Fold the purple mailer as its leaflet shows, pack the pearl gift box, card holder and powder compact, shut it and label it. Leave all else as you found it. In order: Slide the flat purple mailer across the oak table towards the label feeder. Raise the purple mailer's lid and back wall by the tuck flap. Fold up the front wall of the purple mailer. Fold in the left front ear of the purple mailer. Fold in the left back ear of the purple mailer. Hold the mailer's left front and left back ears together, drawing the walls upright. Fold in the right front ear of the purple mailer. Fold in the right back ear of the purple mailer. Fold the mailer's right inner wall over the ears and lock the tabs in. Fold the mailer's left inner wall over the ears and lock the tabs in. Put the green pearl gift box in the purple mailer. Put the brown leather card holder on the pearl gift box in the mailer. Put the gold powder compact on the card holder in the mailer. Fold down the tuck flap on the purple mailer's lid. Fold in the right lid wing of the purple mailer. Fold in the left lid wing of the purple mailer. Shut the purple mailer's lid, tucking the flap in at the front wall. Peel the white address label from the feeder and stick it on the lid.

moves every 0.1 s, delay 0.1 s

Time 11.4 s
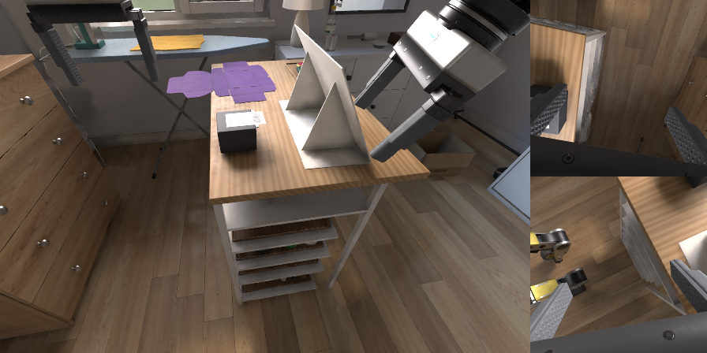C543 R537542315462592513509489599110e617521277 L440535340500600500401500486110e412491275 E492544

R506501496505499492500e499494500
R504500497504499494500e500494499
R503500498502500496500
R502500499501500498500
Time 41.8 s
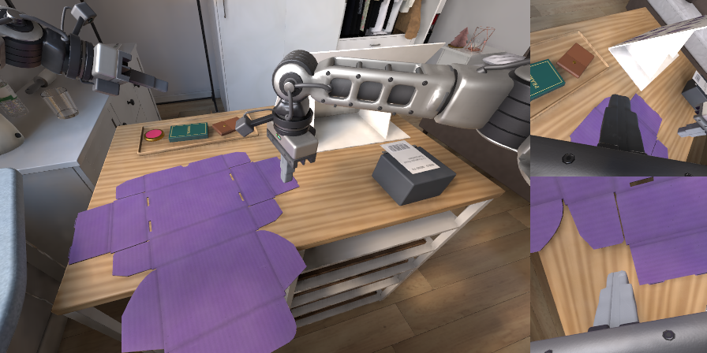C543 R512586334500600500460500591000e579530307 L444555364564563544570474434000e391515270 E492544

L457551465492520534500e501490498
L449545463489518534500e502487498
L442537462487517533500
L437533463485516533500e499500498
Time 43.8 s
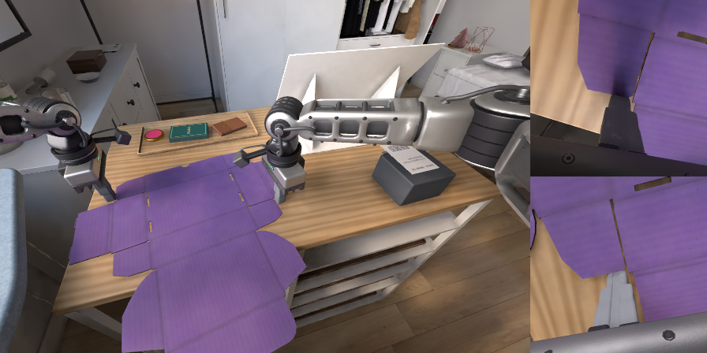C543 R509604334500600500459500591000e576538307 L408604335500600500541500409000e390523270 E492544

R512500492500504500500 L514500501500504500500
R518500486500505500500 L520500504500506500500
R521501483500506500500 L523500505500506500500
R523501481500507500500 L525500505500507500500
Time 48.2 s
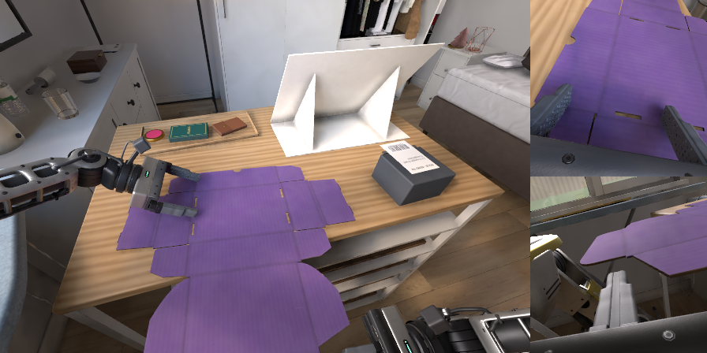C543 R521611258401499486486500599000e620555261 L460601336585552513514502401100e388549265 E492544

R476485498e501505493
R492471500e509488488
R500461503
R500454505500500500500
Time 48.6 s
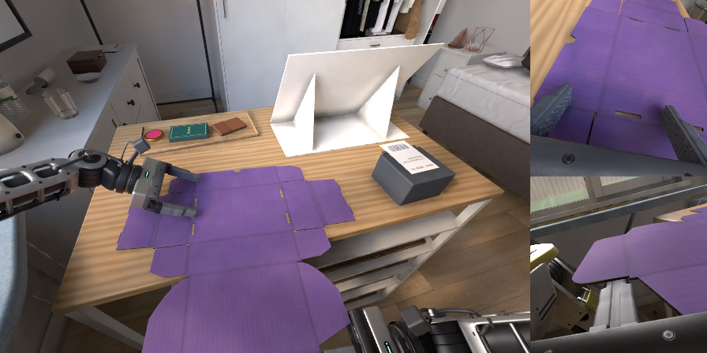C543 R515600257401500486486500599000e623552257 L460601336585551513514501401100e389549266 E492544

R498448511
R498444517
R496441526
R495441535
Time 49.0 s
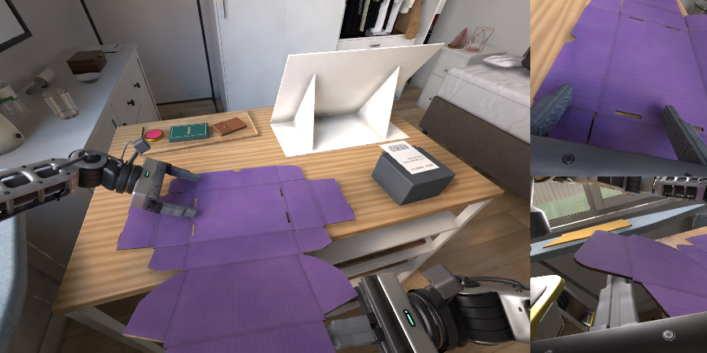C543 R514576264401501486486500599000e627539253 L460601336585551513514501401100e389549266 E492544

R494445544
R493450551
R491458559
R490466564
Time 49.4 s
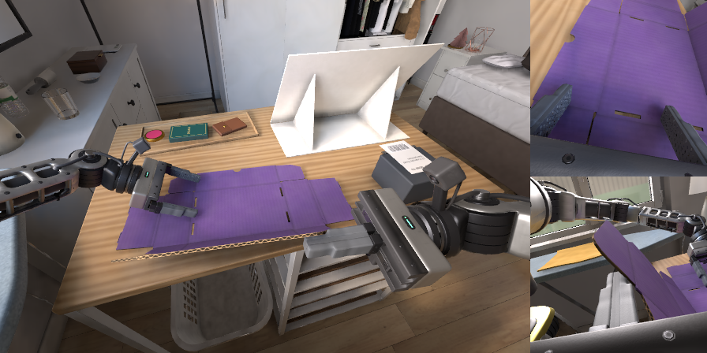C543 R512557282401501485485499599000e627536255 L460601336585551513514501401100e389549266 E492544

R490477569e482510542
R490486571500501499500
R490496570500501496500
R490504566501501493500
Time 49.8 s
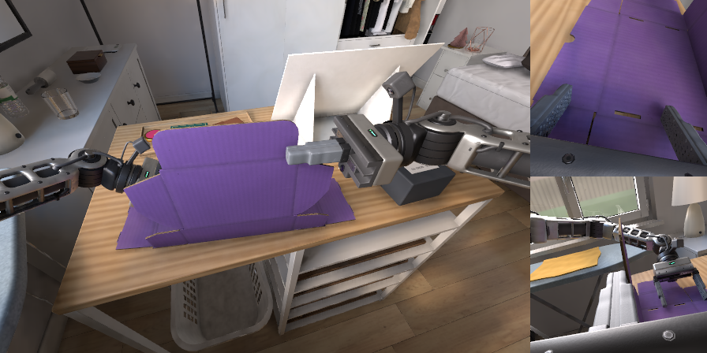C543 R508548311401502485485500599000e619540272 L460601336585551513514501401100e389549266 E492544

R491512560501501492500
R492518555501501492500e471499532
R493523550501501492500e471500528
R494525544501501493500e472501524
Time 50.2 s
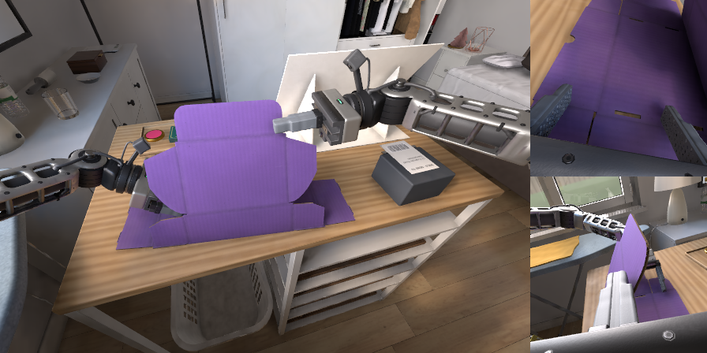C543 R503555339402515485485500599000e603541292 L460601336585551513514501401100e389549266 E492544

R495525535501501494500
R496521527501501495500
R497516519
R498512513500501498500
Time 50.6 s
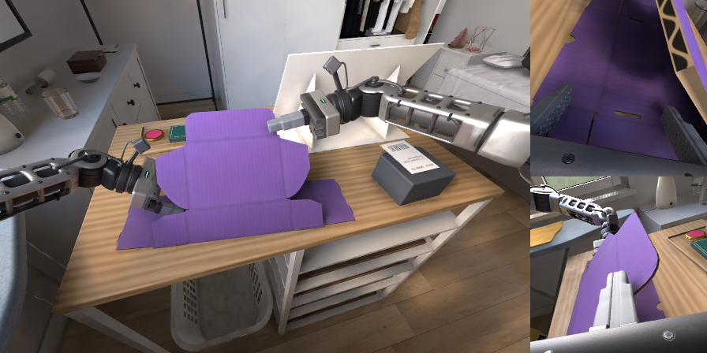C543 R502562350404522485485500599000e595542298 L460601336585551513514501401100e389549266 E492544

R499507507
R500501501
R502489489500500502500
R504478475500500505500
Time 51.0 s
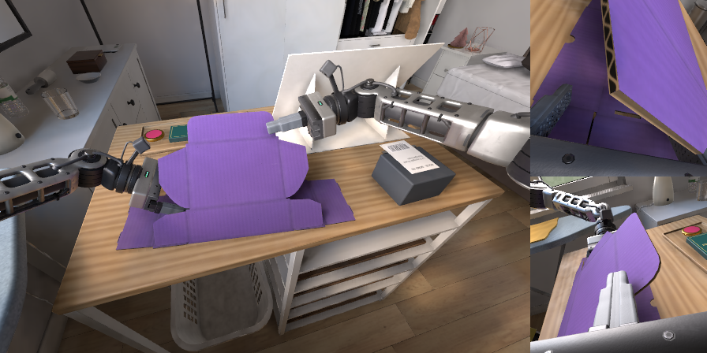C543 R502563350403522486485500599000e595543298 L460601336585551513514501401100e389549266 E492544

R507471459499500507500
R510469447498500508500e540493467
R513473440498500510500e540495461
R516481437498500510500e537497457
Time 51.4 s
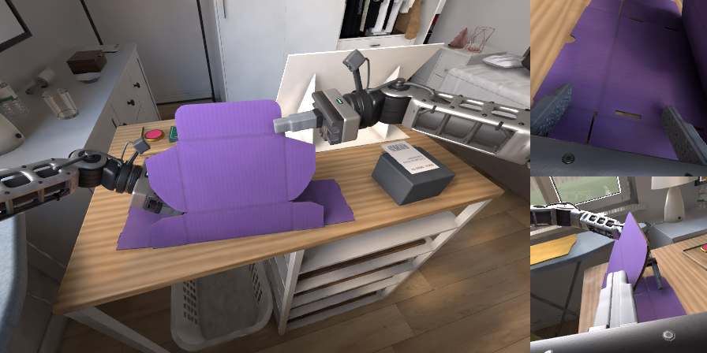C543 R505551332402512486486500599000e606541289 L460601336585551513514501401100e389550266 E492544

R519491440499499508500
R523497447499499507500 L499508499
R526501462 L499492497502500507500
R527504480500499499500 L500476493501500512500
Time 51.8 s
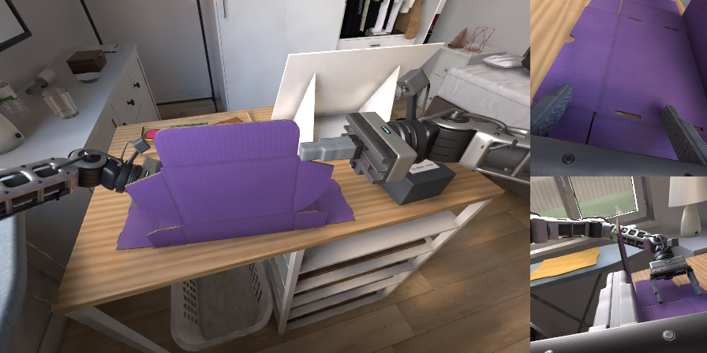C543 R514548307401501486486500599000e621539269 L460601335584552512514501401100e389549265 E492544

R519506510502499486500 L503471489499500519500
R509510537504499473500 L503481482496500527500
R501516551505499467500 L502487481495500530500
R496522552505500465500e473489549 L501488480494500530500e514452515
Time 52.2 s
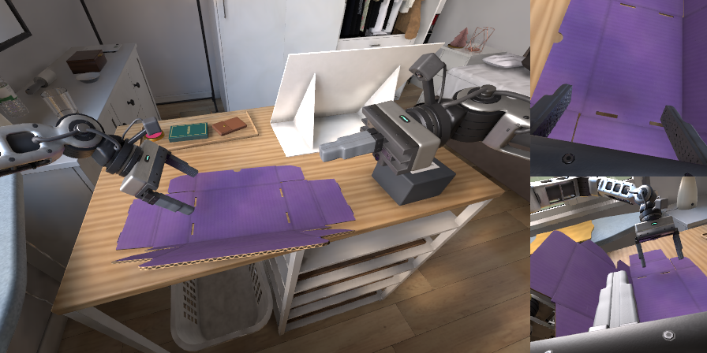C543 R521552317407533486485500599000e621535271 L461590328559580509513502401100e387529267 E492544

R491528548505501465500e467484550 L501487479494499531500e522451518
R488532545505501465500e461482549 L500487481495499529500
R485536542505501465500e453481547 L500492488497499518500
R481538539505500465500
